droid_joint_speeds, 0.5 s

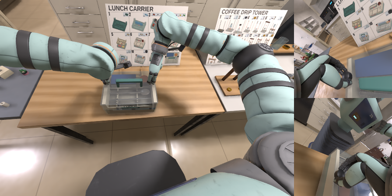R joints 80 58 -61 91 158 -111 -53, 472 -164 124, 0 0 -100, -76 65 0, 20, tips 13 21 104, 18 53 106, 4 54 105. L joints 114 40 -97 109 97 -102 152, 519 42 126, -1 0 -100, -92 -39 1, 20, tips 13 -21 105, 18 -55 105, 3 -54 106. Torso joints 168. Base. Camera 184 -24 505, 47 -19 -86, -28 -96 6

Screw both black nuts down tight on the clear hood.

[-0.23, 0.44, 0.10, 0.57, -0.81, 1.27, 0.87, 0.96, 0.000, 0.014, -0.005, -0.002, -0.010, -0.004, 0.000, -0.006, -0.002, -0.40, 0.44, 0.33, 0.24, -0.71, 0.92, -1.82, 0.95, 0.001, -0.012, -0.006, 0.000, 0.008, -0.003, 0.000, 0.005, -0.003, 0.000, 0.000, 0.000, 0.000]
